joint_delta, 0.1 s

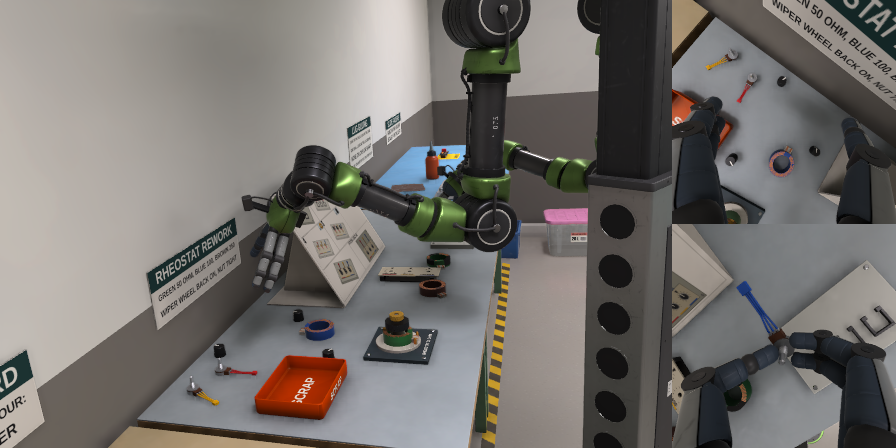R joints -2 -8 111 48 -78 82, 508 -108 84, 45 13 -88, 3 -99 -13, 10, tips 0 -14 128, 12 14 131, -12 14 131. L joints 65 -4 123 46 -88 92, 355 578 180, 31 40 -87, 89 -44 11, 126, tips 0 75 145, 12 -74 147, -12 -74 147. Torso joints 715. Base. Camera -637 1133 572, 77 -58 -28, -62 -78 -9

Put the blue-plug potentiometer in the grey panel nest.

R588584411480341471490t500507496i500494497m500495498 L499500500499501500500 B500500500
